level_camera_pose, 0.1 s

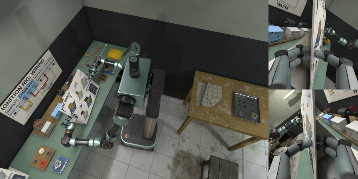R -474 1274 891, -39 13 -91, -78 49 40, 0, tips 0 -10 130, 12 7 131, -12 7 131. L -540 1273 529, -4 13 99, 87 -49 10, 0, tips 0 10 129, 12 -7 130, -12 -7 130. Base. Camera 1433, -1 85 52, 100 1 0
R381818473461513409422549540000t500500500i500500500m500500500 L365818382496513599587451510000t500500500i500500500m500500500 B500500500

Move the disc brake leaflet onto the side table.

R384810472461513409423549540000t500511493i500491494m500491494 L368810382495513599587451511000t500490493i500509495m500509495
